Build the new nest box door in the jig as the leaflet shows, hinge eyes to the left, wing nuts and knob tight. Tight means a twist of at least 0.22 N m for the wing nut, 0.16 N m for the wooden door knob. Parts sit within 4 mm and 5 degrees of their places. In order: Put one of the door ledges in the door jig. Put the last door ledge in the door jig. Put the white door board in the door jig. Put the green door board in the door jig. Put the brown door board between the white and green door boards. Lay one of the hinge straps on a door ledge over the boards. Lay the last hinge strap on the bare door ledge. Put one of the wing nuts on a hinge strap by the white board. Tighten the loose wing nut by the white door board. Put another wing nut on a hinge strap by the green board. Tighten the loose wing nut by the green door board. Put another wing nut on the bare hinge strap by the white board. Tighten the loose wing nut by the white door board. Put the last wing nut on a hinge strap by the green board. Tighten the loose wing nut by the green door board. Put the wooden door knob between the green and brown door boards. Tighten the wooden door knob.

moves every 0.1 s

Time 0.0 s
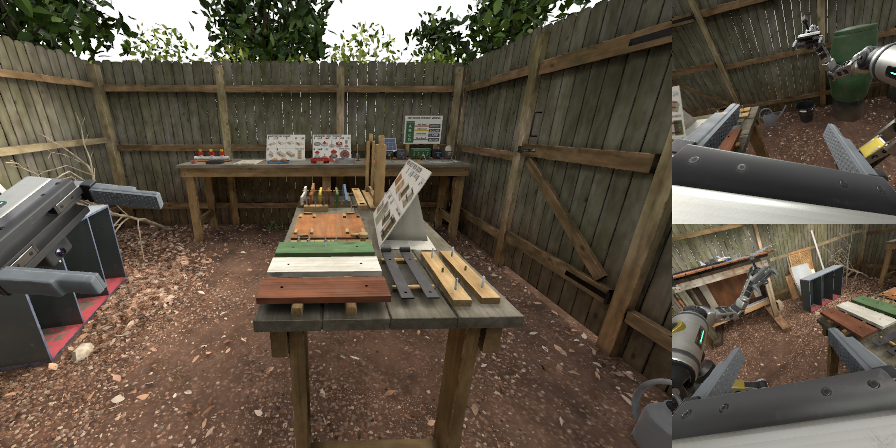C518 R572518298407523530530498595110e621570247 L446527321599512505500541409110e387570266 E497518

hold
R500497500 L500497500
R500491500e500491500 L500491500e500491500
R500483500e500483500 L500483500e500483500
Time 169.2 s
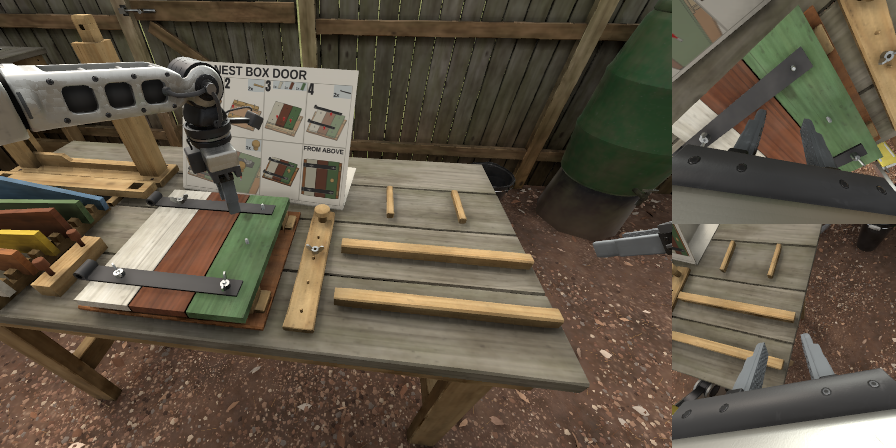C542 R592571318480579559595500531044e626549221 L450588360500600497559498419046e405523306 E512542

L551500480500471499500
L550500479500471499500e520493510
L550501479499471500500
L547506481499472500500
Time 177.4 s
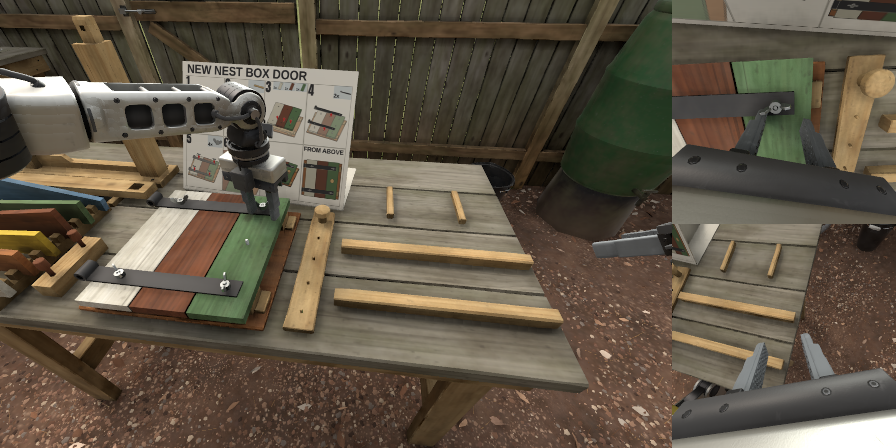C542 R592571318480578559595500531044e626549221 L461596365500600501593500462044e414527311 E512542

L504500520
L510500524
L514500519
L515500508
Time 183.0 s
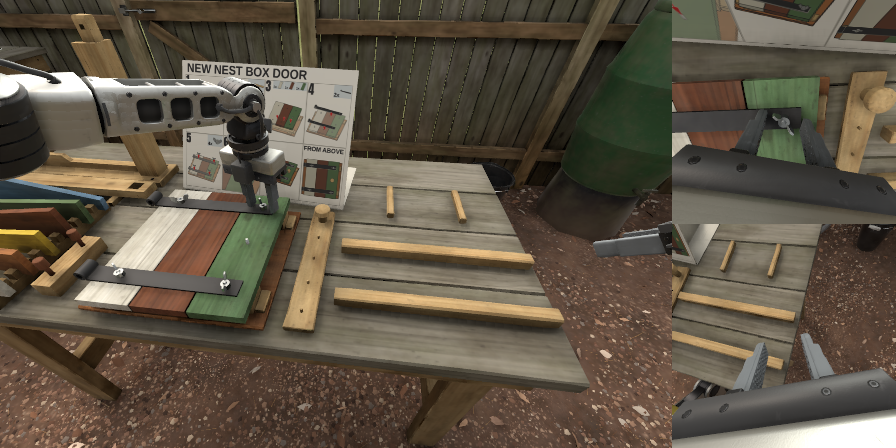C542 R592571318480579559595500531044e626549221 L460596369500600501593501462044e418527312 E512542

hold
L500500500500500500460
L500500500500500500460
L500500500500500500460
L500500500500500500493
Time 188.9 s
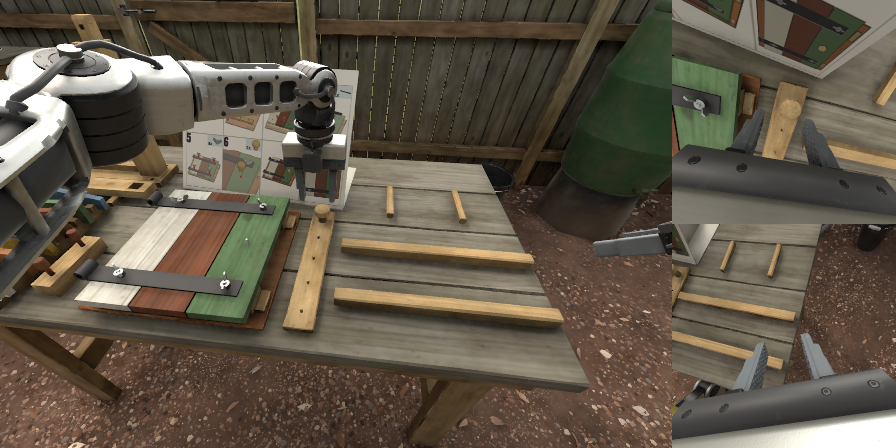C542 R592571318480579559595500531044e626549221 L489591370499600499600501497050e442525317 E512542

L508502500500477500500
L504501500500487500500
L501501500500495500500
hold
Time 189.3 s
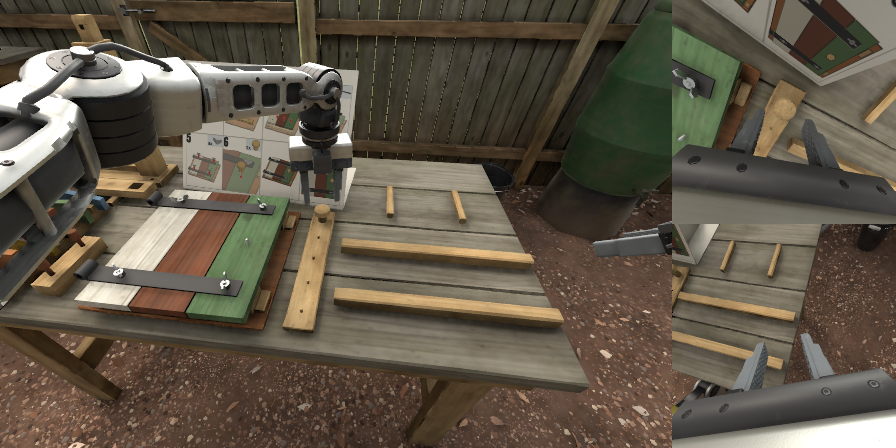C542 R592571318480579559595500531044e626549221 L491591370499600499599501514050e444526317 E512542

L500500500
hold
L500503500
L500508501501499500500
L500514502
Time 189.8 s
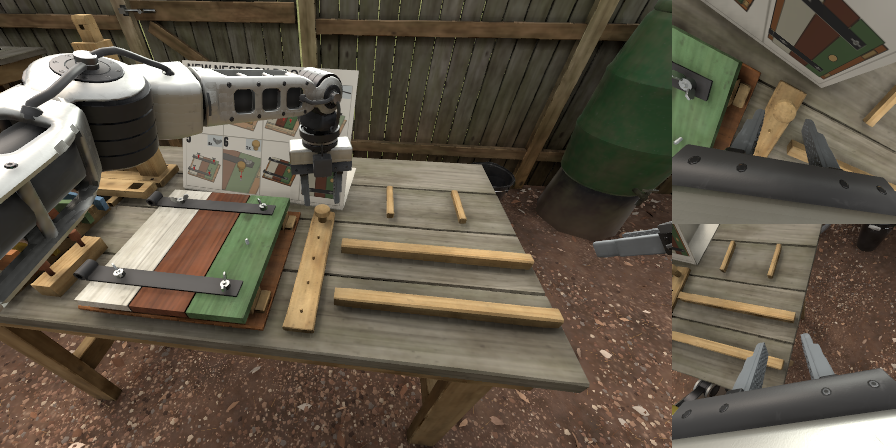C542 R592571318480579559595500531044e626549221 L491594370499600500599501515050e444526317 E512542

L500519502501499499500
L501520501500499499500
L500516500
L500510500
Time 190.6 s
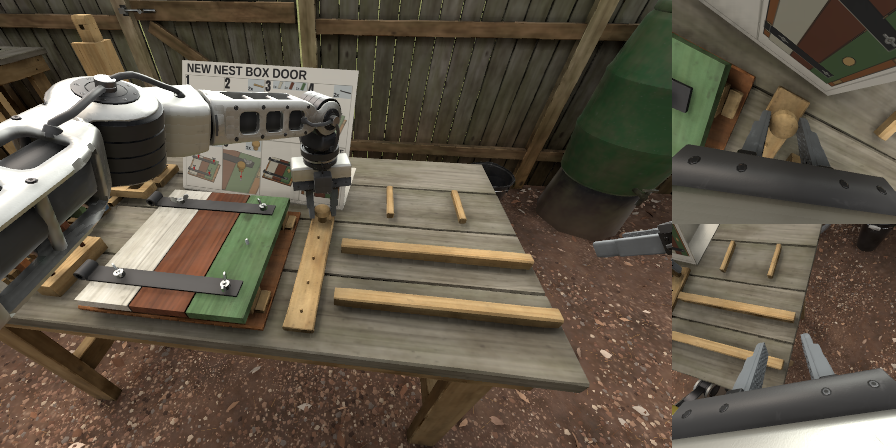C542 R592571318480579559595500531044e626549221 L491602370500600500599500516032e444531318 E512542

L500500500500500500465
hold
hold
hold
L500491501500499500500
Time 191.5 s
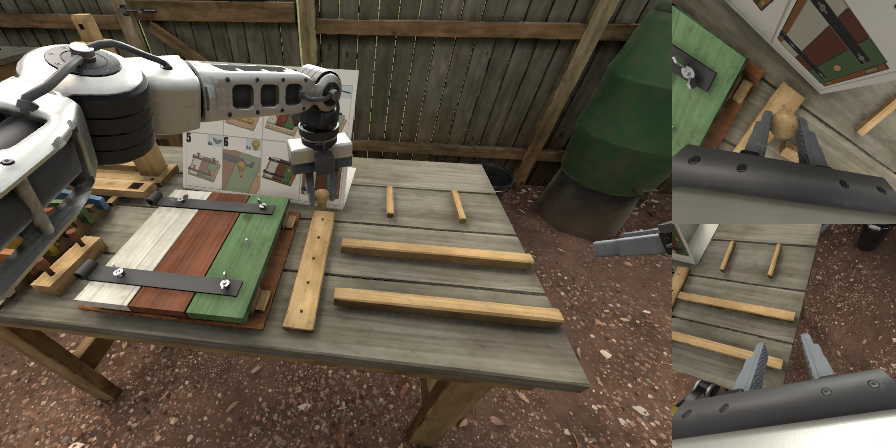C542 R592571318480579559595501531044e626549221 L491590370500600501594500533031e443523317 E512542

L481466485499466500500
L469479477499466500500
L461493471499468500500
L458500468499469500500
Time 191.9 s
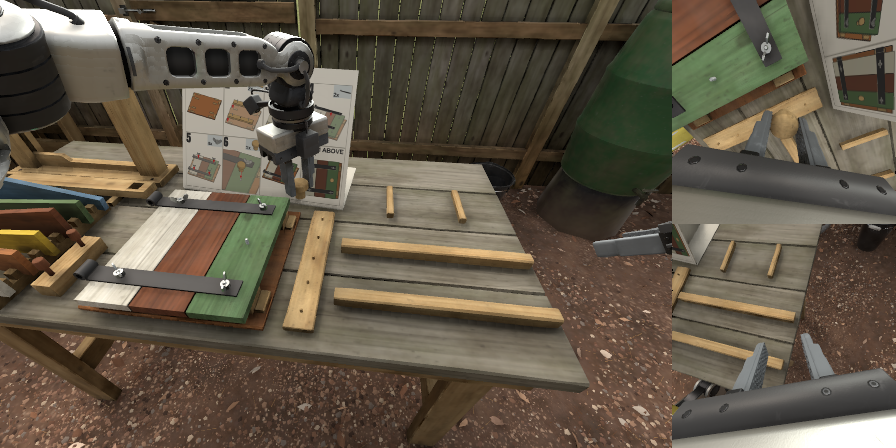C542 R592571318480578559595501531044e626549221 L479580361500600501568499574031e426515313 E512542

L458500468499469500500
L459500469499470501500
L463501472499473501500
L473502479500480500500
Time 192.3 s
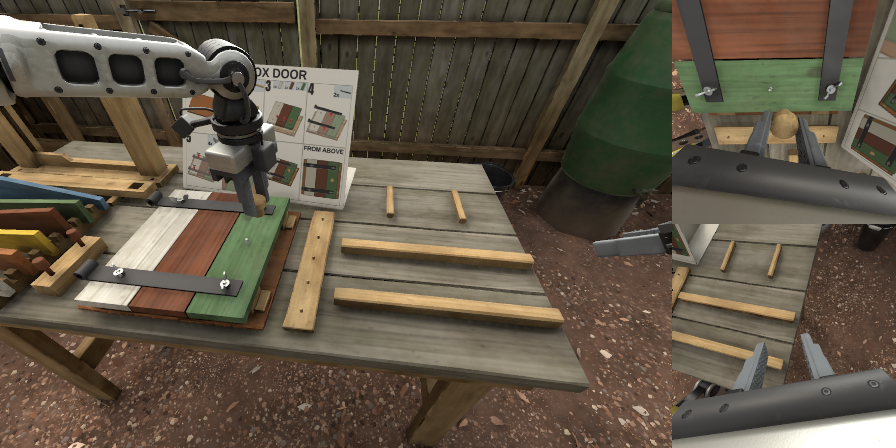C542 R592571318480578559595501531044e626549221 L462580348500600500530500595031e407512304 E512542

L483502487500488500500
L492502494499494500500
L497501499
hold
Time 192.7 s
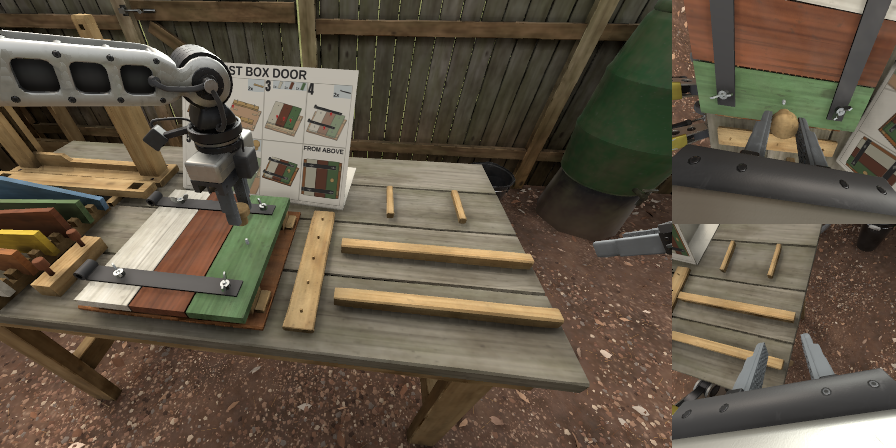C542 R592571318480579559595501531044e626549221 L457581345500600500519500598031e402513301 E512542

hold
L500508500
L499516500501500501500
L499521500e501504502
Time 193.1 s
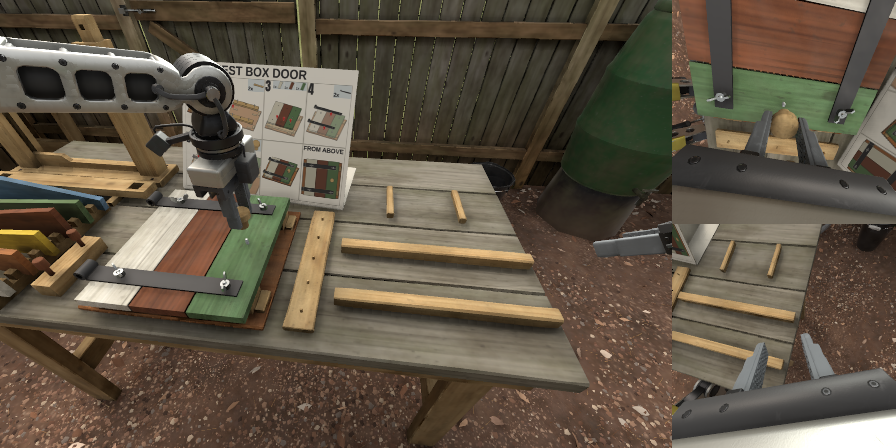C542 R592571318480579559595500531044e626549221 L457584345499600500519500598031e402514301 E512542

L499521499e501504502
L500517500
L500513500
L500509500
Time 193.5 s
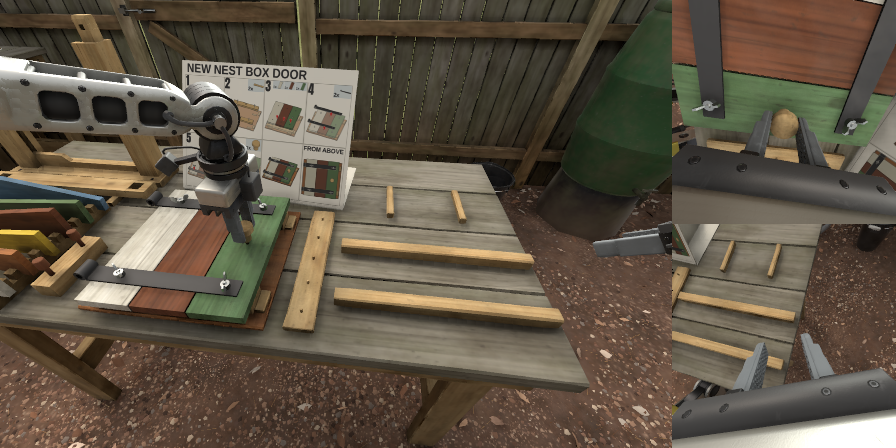C542 R592571318480578559595500531044e626549221 L457592345499600501519500598031e403516302 E512542

L500507500
L500504500
hold
hold
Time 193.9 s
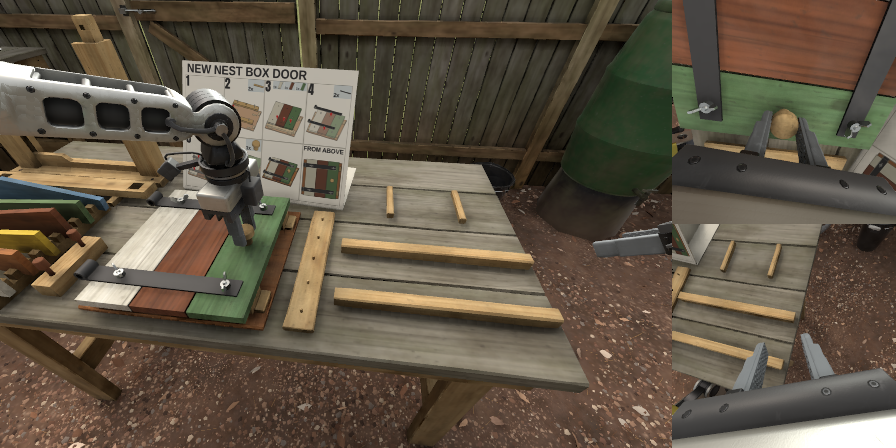C542 R592571318480578559595500531044e626549221 L457593345499600501519499598031e403517303 E512542

L500502500500524500500
L500502500500547500500
L499502500500557500500e499503500
L500502500500558501500
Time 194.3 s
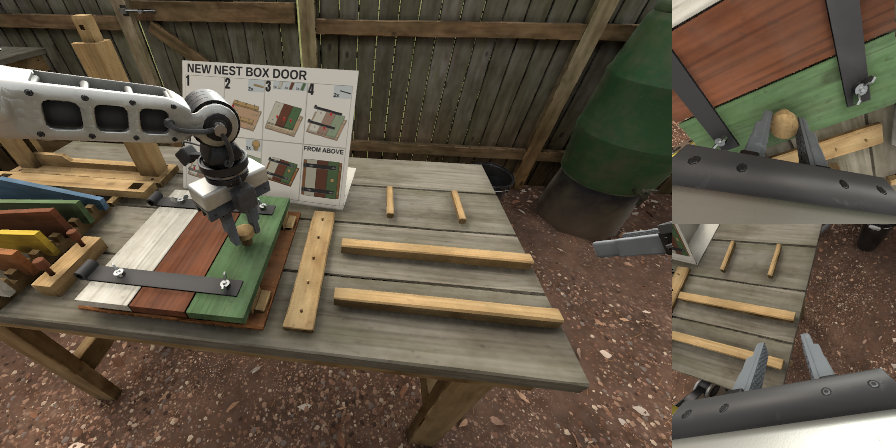C542 R592571318480578559595500531044e626549221 L457593345500600501575499567031e402518302 E512542

L500502500500558501500
L500502501500558501500
L500502501499558501500e501502501
L500502501499558501500
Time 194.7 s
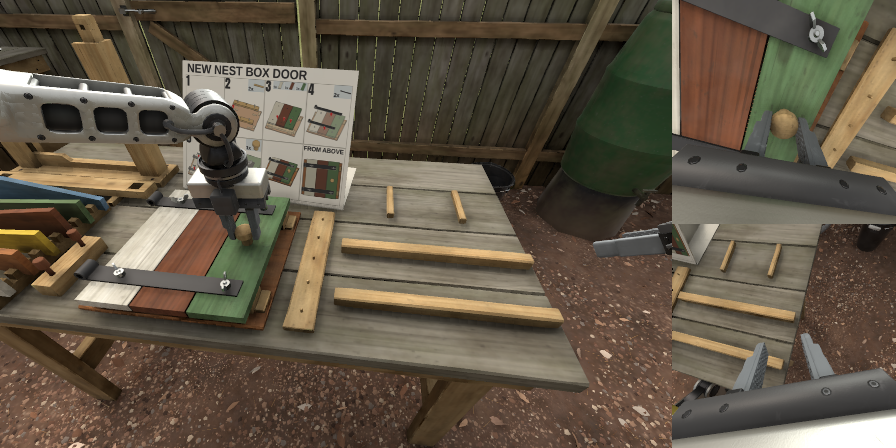C542 R592571318480578559595500531044e626549221 L457593345500600501599500488031e402519302 E512542

L500502501500558502500
L500502501500558501500
L500502501500558501500e501501501
L500502501500558501500
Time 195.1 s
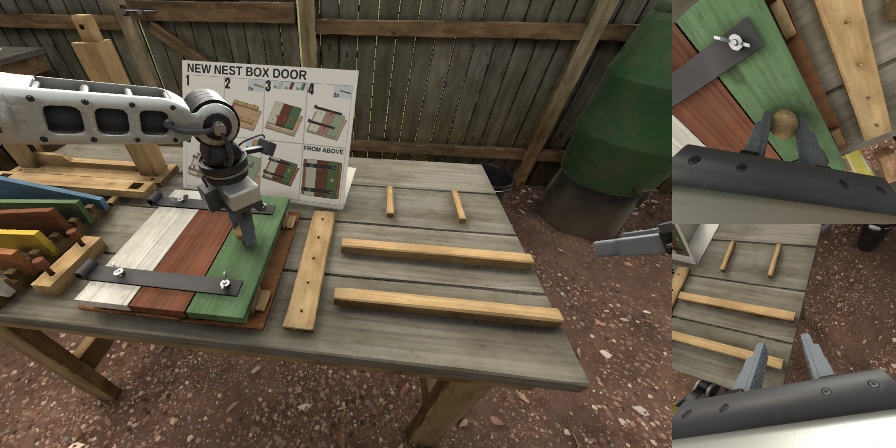C542 R592571318480578559595500531044e626549221 L457593345500600500557500418031e401520302 E512542

L500502501501558501500
L500502500501558501500
L500502500500558501500e500500500
L500502500500558501500
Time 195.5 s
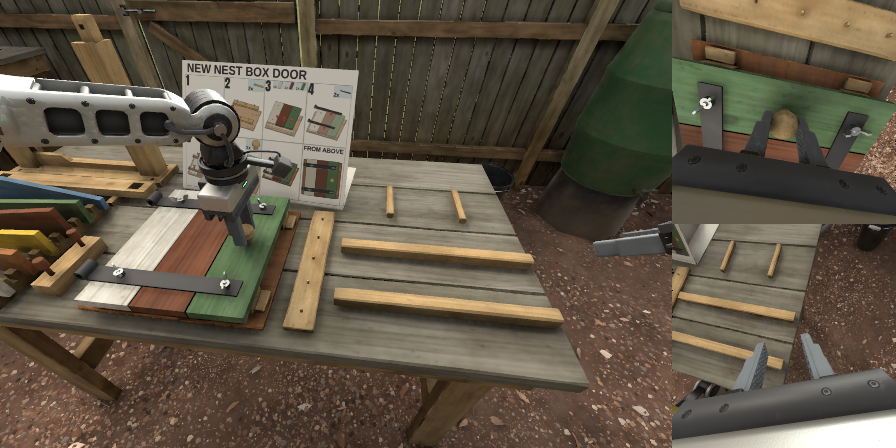C542 R592571318480578559595500531044e626549221 L457593345499600501476501403031e401521302 E512542

L500502500500558501500
L500502500500558500500
L500502500500558500500e500500500
L500502500499558501500
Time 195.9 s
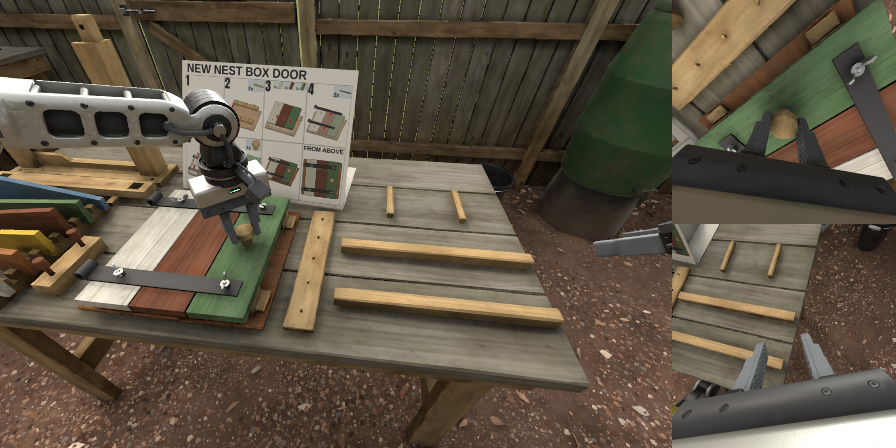C542 R592571318480578559595500531044e626549221 L457593345500600501411500454031e401522302 E512542

L500502500499559501500
L500502500500558501500
L500502500500558501500
L500502500500554502500e501501501
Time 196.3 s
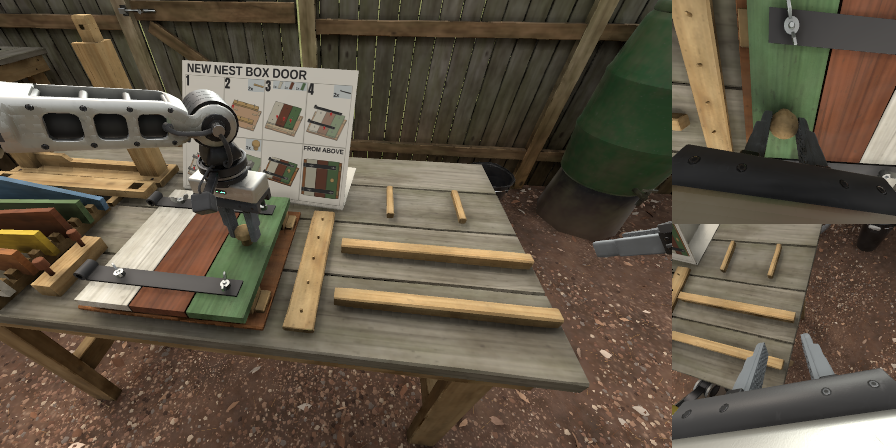C542 R592571318480578559595500531044e626549221 L457593345501600501407500536031e400523302 E512542

L500502500500535502500
L500502500500513502512
hold
L500502500500500501500
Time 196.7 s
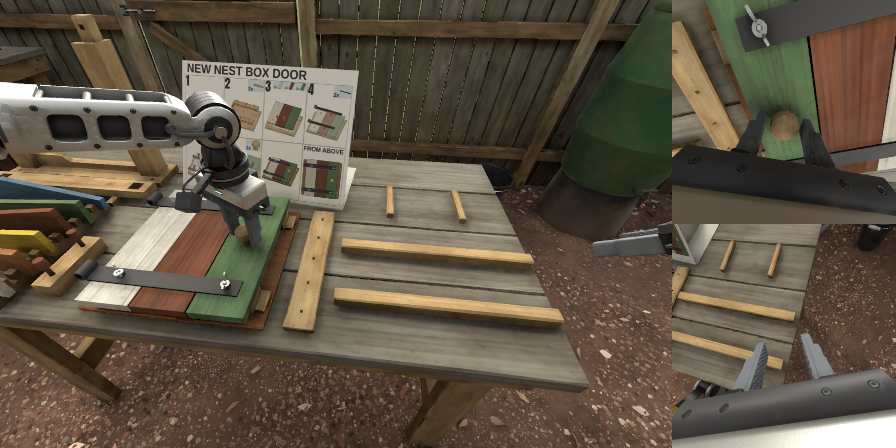C542 R592571318480579559595500531044e626549221 L457594345500600501416499554043e401523302 E512542

hold
L499500500500496500500
L499500500500476500500
L500500500500453500500
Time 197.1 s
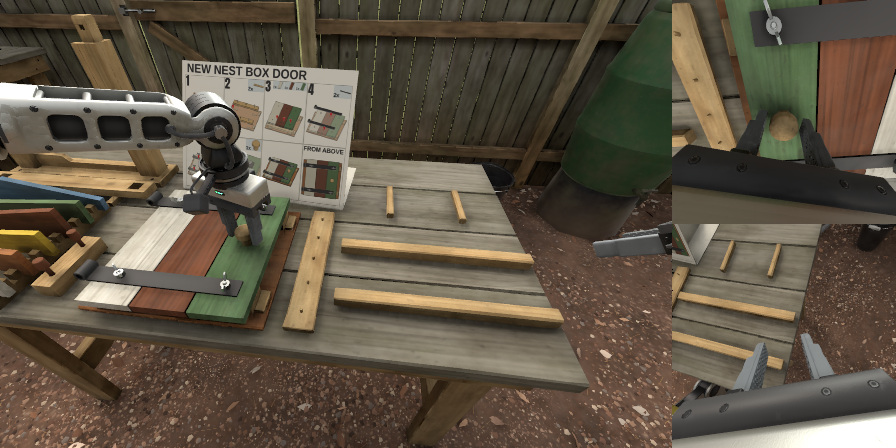C542 R592571318480579559595500531044e626549221 L457594345499600501405499532043e401523302 E512542

L500500500501442499500e501496500
L500500500501439499500
L500499500500439499500
L500500500500439499500
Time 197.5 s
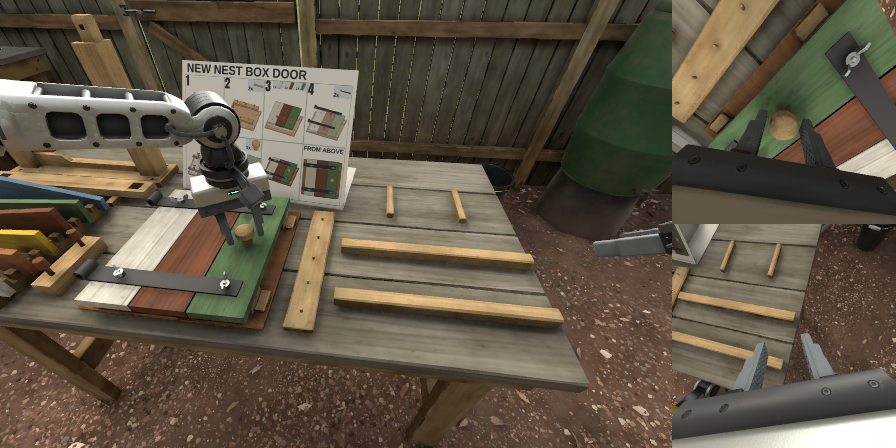C542 R592571318480579559595500531044e626549221 L457594345499600501416500446043e401522302 E512542

L500500500500439499500e501496500
L500500500500440499500
L500500500500440500500
L500501500500439500500
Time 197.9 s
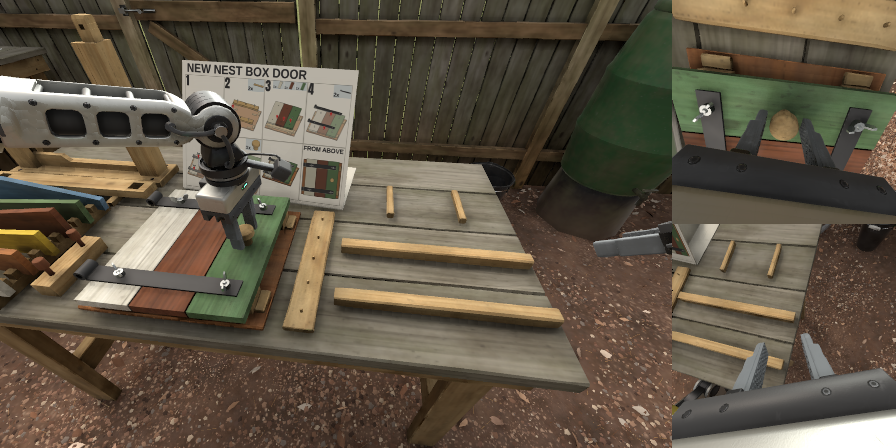C542 R592571318480579559595500531044e626549221 L457594345499600501489500401043e401521302 E512542

L500500500501439500500e501496500
L500500500501440499500
L501500500501440499500
L500500500500439499500
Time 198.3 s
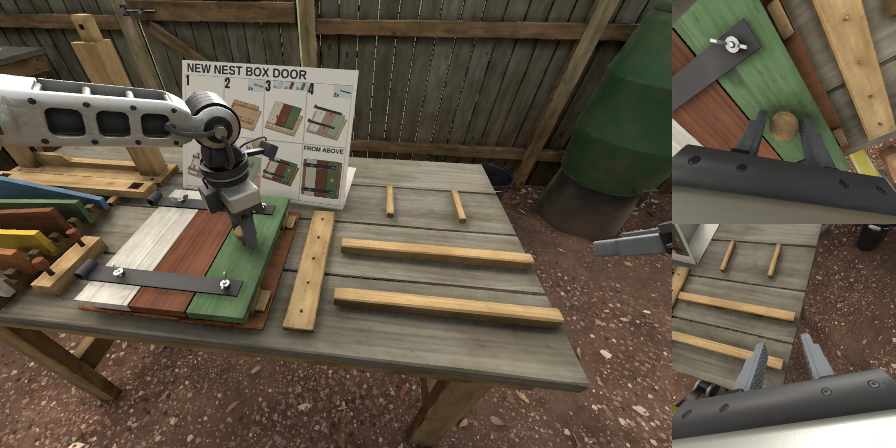C542 R592571318480578559595500531044e626549221 L457594345499600501571501430043e402520302 E512542

L500500500500439499500e501496500
L500500500500439499500
L500500500500440500500
L500500500500440500500
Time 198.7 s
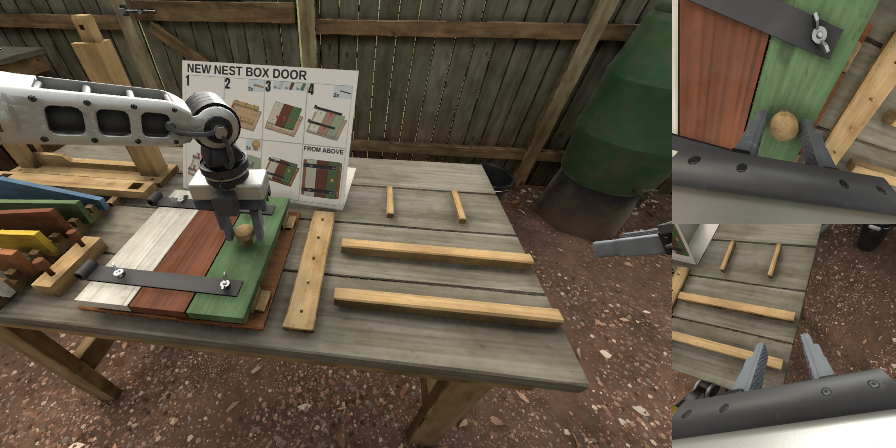C542 R592571318480578559595500531044e626549221 L457594345500600501599500512043e402519303 E512542

L500500500501439500500e502494500
L500500500501439500500
L500500500500440499500
L500500500500440499500
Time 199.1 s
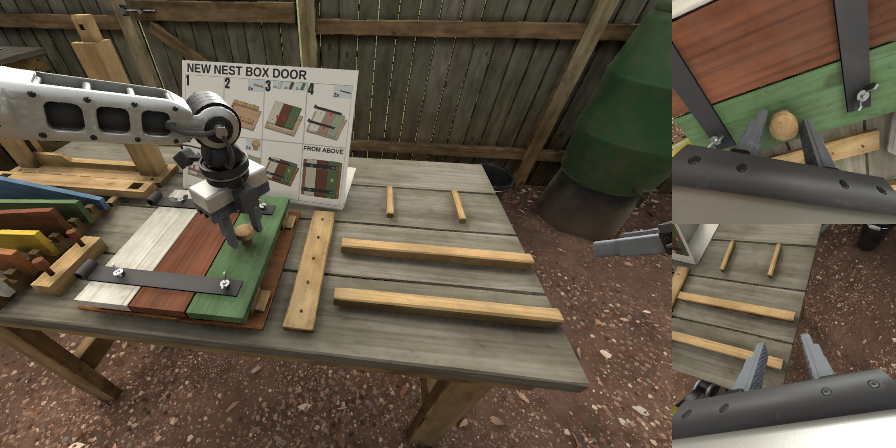C542 R592571318480579559595500531044e626549221 L457594345500600501553499585043e402518303 E512542

L500500500500439499500
L500500500500443500500e502494500
L499500500500464500500
L500499500500487500460
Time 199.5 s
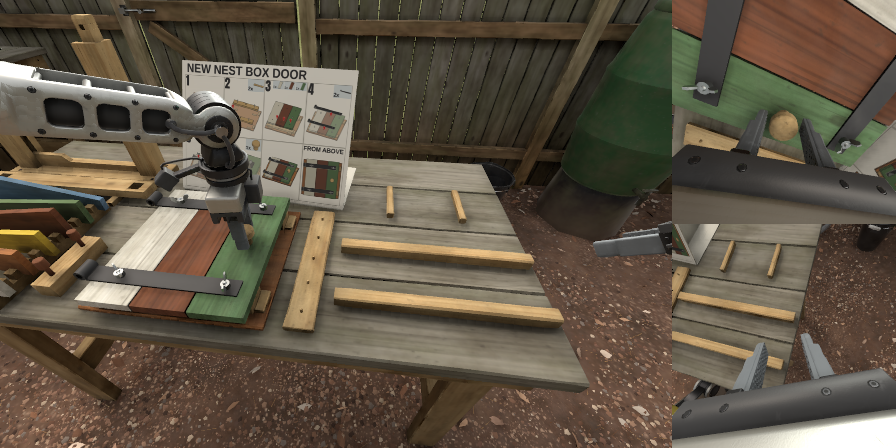C542 R592571318480578559595500531044e626549221 L457594345499600501490499599043e403516303 E512542

L500500500500498500460
L500500500500500500460
L500500500500500500490
L500500500500500500490
L500500500500500500490
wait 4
L501500500500523500500
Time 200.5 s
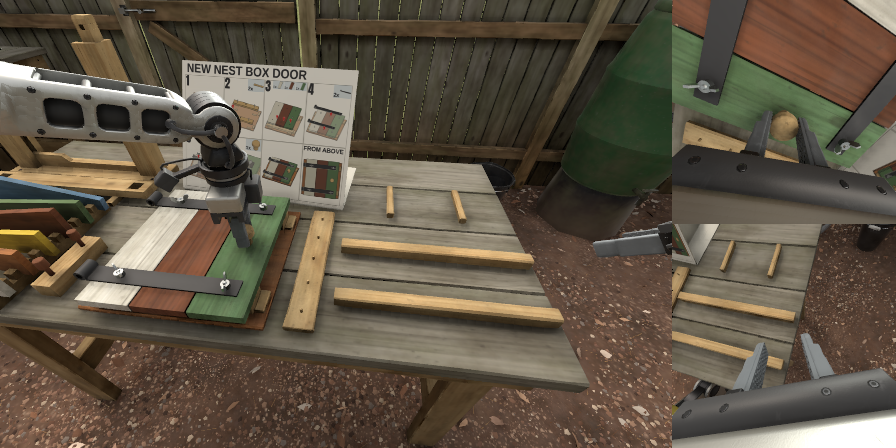C542 R592571318480579559595500531044e626549221 L457594345499600501489499599031e403516303 E512542

L501500500500547500500
L500500500500556500500
L500500500500556501500
L500500500500556501500e500500500
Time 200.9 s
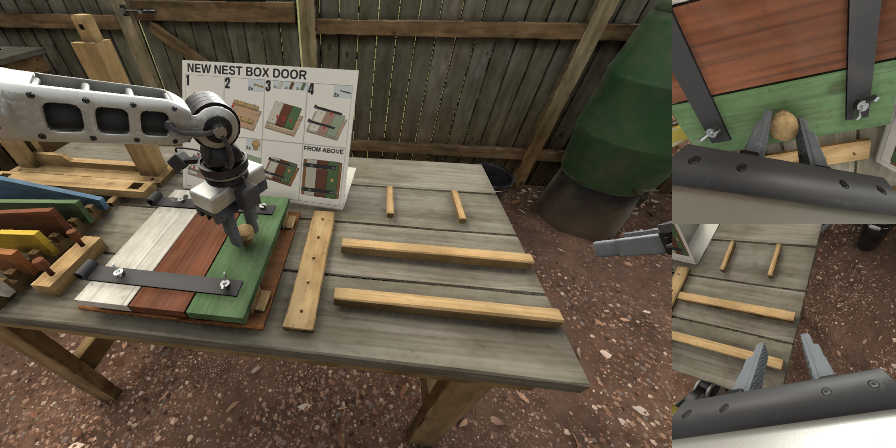C542 R592571318480579559595500531044e626549221 L457594345499600501560499580031e402518302 E512542

L500500500500556501500
L500500500499556501500
L500500500499556501500
L500500500499556501500
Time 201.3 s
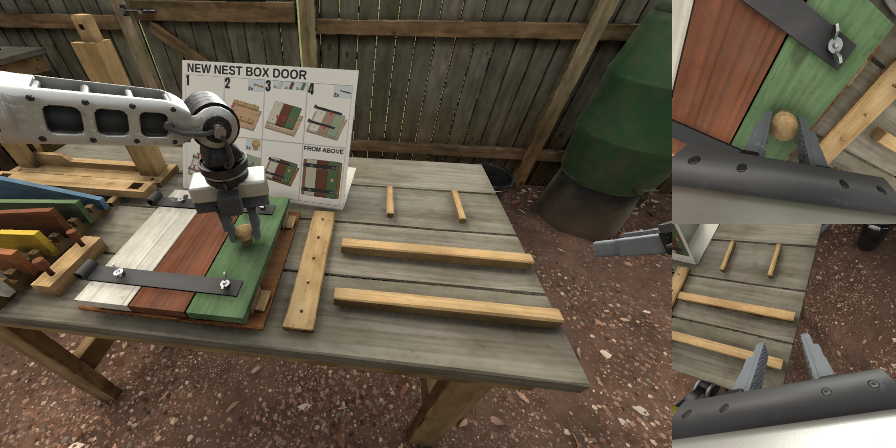C542 R592571318480579559595500531044e626549221 L457594345500600501599500510031e402519302 E512542

L500500500500556502500e501501501
L500501500500556502500
L500501500500556502500
L499501500500556501500e500500500
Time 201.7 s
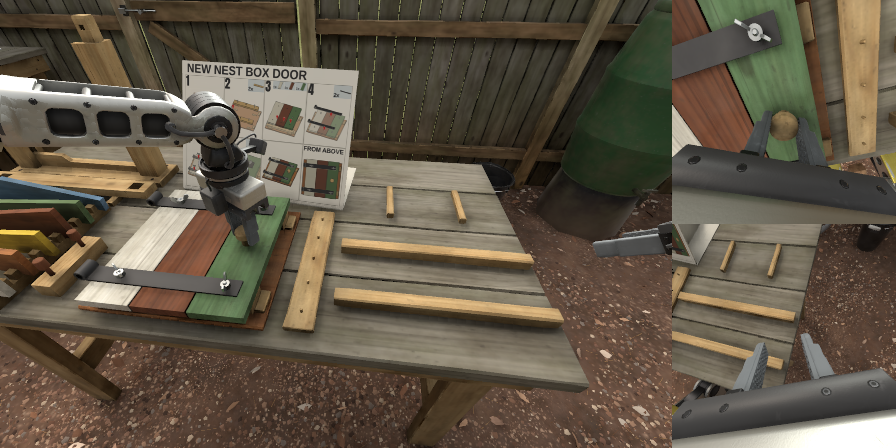C542 R592571318480578559595500531044e626549221 L457594345500600500575500434031e402521303 E512542

L499501500501556501500
L499501500501556501500
L499501500500556501500
L499501500500556501500e500500500
